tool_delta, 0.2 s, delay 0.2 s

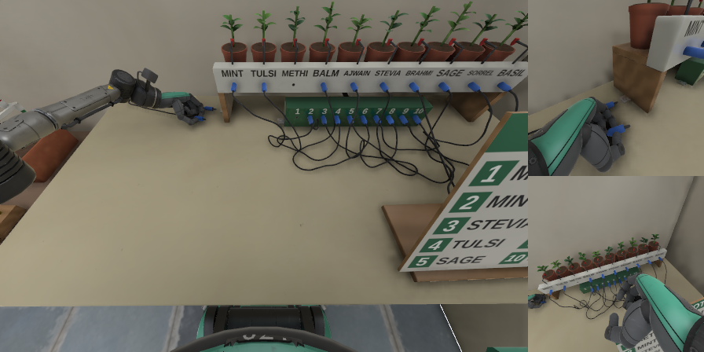R 289 -17 194, -62 76 21, 52 20 83, 14, tips 17 26 106, 17 68 108, 6 43 74, -10 41 66, -22 39 60. L -219 405 515, 54 82 -19, -33 0 -94, 1, tips 18 -35 106, 18 -57 108, 6 -45 63, -10 -41 57, -21 -41 52. Base. Head 0 43. Camera 409, 0 82 57, 100 0 0

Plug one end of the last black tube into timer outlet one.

R500500500t500500499i499500500m500500500r500499500l500500500 L520538478487496507499t501488493i503513492m500499499r500497498l500499499 B500500500
